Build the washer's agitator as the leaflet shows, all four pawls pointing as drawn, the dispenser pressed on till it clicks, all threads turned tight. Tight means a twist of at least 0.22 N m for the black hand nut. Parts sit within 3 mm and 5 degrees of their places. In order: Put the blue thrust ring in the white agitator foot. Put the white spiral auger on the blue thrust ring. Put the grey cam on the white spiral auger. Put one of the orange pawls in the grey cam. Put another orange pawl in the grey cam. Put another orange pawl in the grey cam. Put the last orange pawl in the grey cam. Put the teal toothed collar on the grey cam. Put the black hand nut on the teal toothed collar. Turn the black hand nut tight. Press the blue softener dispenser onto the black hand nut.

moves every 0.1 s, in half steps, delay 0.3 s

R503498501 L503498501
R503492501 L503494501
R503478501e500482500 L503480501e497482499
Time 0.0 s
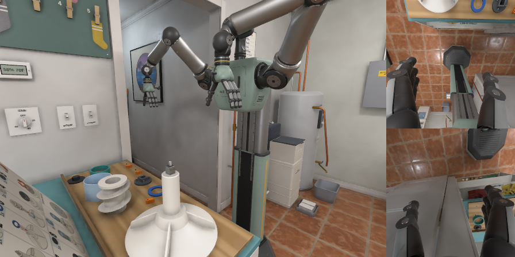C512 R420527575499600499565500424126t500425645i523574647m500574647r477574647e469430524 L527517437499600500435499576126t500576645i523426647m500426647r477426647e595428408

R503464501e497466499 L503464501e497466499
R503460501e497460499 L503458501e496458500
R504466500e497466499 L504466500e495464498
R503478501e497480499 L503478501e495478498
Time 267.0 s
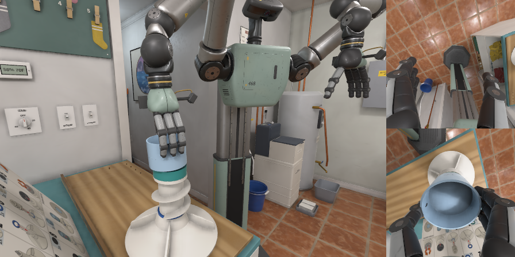C512 R480540369506600503543500410097t500442645i523552647m500557647r477552647e524415399 L632508412500600499404500471126t500576645i523426647m500426647r477426647e686419463

R504500505501500502500
R504500505499500503500
R504500505498500505500
R502498506496500506500
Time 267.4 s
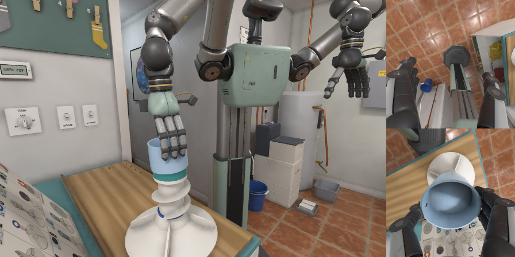C512 R481541370506600503543500410097t500442645i523552647m500557647r477552647e523416399 L632508413500600499404499471126t500576645i523426647m500426647r477426647e686419463

R502498504496500506500
R503500503498500505500
R503502503
R501502502499500503500
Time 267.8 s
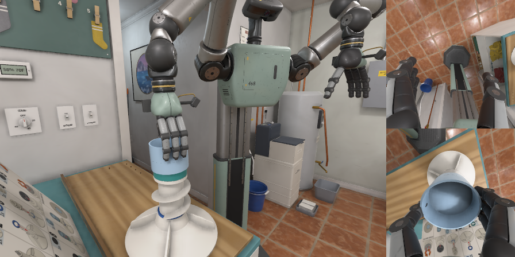C512 R482542370503600501543500410097t500442645i523552647m500557647r477552647e526416399 L632508412500600499404500471126t500576645i523426647m500426647r477426647e686419463

hold
hold
hold
R499502503t500533498i500482499m500480500r500482499
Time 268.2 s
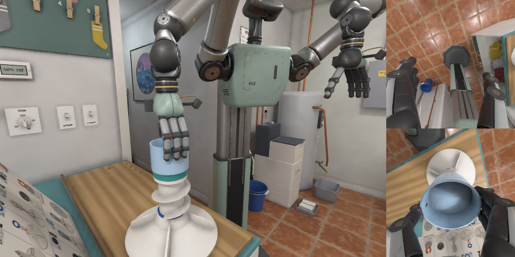C512 R482542370500600500543500410097t500442645i523552647m500557647r477552647e529416399 L632508413500600499404500471126t500576645i523426647m500426647r477426647e686419463

R499506503t500542495i500477499m500475500r500477499
R501512502t500543495
R501520502i500477499m500475500
R501526502i500476499m500474500
R501532502i500477499m500475500r500477499
R500532500
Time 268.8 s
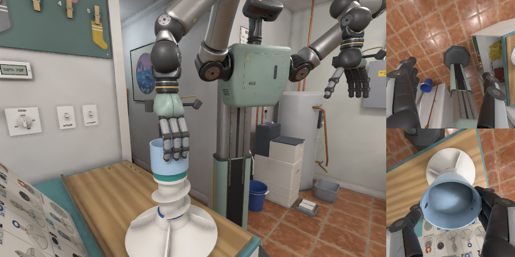C512 R482542370500600500543500410096t500443645i523552646m500557647r477551647e529416399 L632508413500600499404499471126t500576645i523426647m500426647r477426647e686419463

hold
hold
R499520503
R499510503
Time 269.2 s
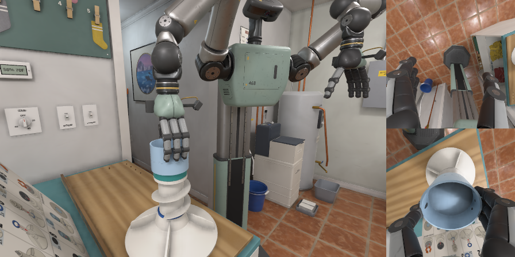C512 R482543370499600499543499410096t500443644i523552646m500556646r477551646e528417398 L633508413499600499404499471126t500576645i523426647m500426647r477426647e686419463

R499500503
R499490503
R499490503
hold
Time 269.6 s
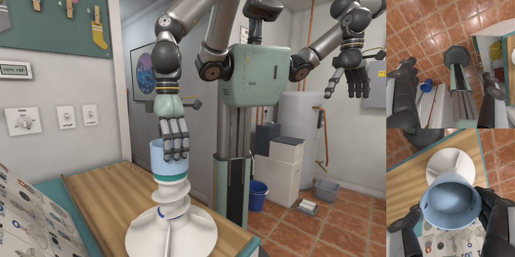C512 R482543370500600499543499410096t500443644i523552646m500556646r477551646e529417398 L632508413500600499404499471126t500576645i523426647m500426647r477426647e686419463

hold
hold
hold
hold
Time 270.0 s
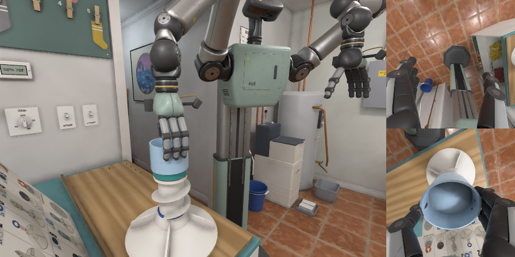C512 R482542370500600500543500410096t500443644i523552646m500556647r477551647e529416399 L632508412500600499404500471126t500576645i523426647m500426647r477426647e686419463

R501502502
R502506504t500533499i500482500m500481501r500482500
R502506504t500511501i500494501m500494501r500494501
R499506503t500499500i500501500m500501500r500501500
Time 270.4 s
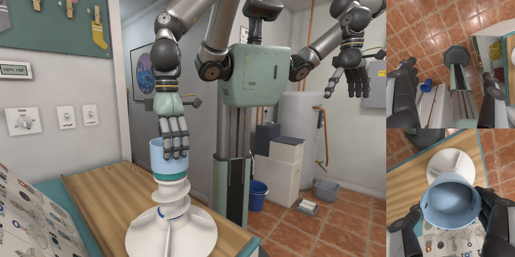C512 R482542370500600500543500410096t500443644i523552646m500556647r477551647e529416399 L632508413500600499404500471126t500576645i523426647m500426647r477426647e686419463

hold
R501504502
Rt500500501i500501500m500501500r500501500
Rt500498500i500503500m500503500r500503500
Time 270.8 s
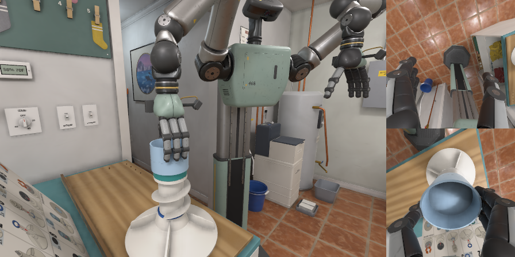C512 R482543370500600500543500410099t500441644i523554646m500558646r477553647e529417399 L632508413500600499404499471126t500576645i523426647m500426647r477426647e686419463

Rt500495500i500508500m500506500r500508500
Rt500492500i500510500m500509500r500510500
R499496503t500491500i500510500m500509500r500511500
R499490503t500495501r500507500
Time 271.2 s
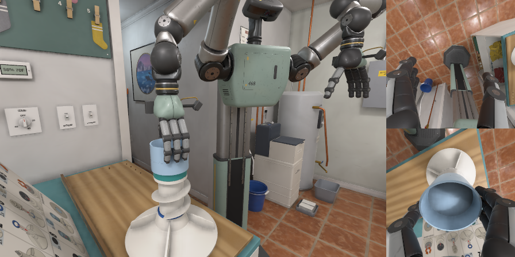C512 R482543370500600500543500410103t500439644i523556646m500560647r477555647e529417398 L632508412500600499404500471126t500576645i523426647m500426647r477426647e686419463

R499476503m500501500e498484516
R500460504m500498500
R500446504m500497500
R500440504
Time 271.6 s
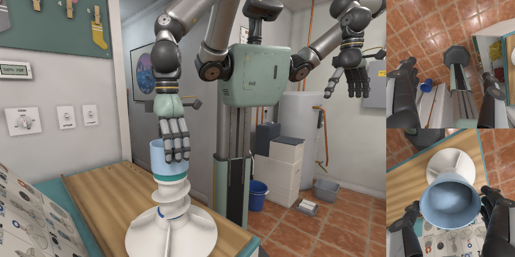C512 R482542370500600500543500410122t500431645i523567646m500570646r477567647e529416399 L632508413500600499404500471126t500576645i523426647m500426647r477426647e686419463

R501444502
R501454502t500501500
R499474503
hold
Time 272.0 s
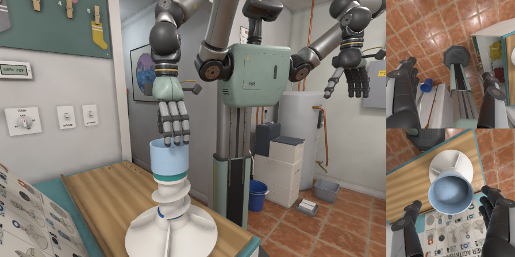C512 R482531370500600500543500410118t500431645i523567646m500567647r477567647e531411406 L632508413500600499404500471126t500576645i523426647m500426647r477426647e686419463

R498498501
hold
R498498505
R488498518
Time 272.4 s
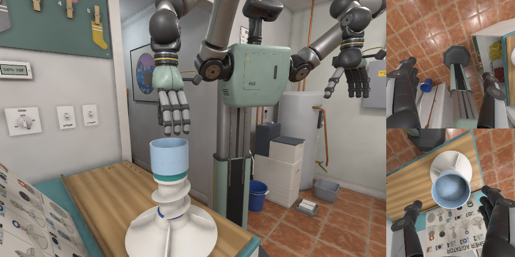C512 R482526370500600500543500410117t500432645i523567646m500567647r477567647e532408409 L632508413500600499404499471126t500576645i523426647m500426647r477426647e686419463

R472496531
R453494548
R441494562
R435492568
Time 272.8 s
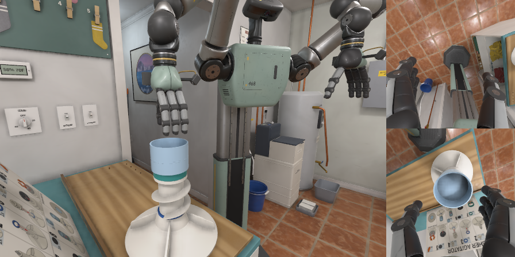C512 R480526372500600500543500410117t500432645i523567646m500567647r477567647e531408410 L632508413500600499404499471126t500576645i523426647m500426647r477426647e686419463

R433492572e462490507
R433492572e457490507
R434492571e458494504
R437490568e460496504
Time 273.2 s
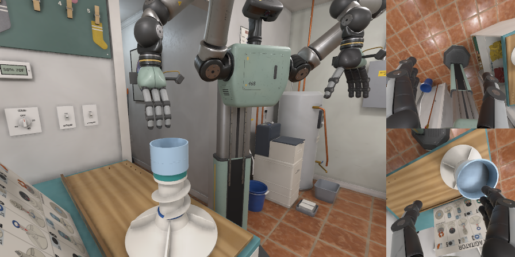C512 R468525385500600500543499410117t500432645i523567646m500567647r477567647e526406410 L632508413500600499404499471126t500576645i523426647m500426647r477426647e686419463

R440492564e460496504
R451494553e466498501
R465494541e477500501
R481496523e489500500
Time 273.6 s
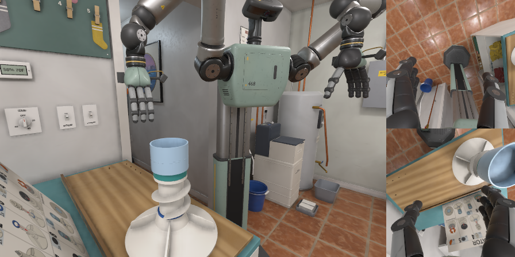C512 R454523400501600499543499410117t500432645i523567646m500567647r477567647e516404412 L632508413500600499404499471126t500576645i523426647m500426647r477426647e686419463

R495498509
hold
hold
hold
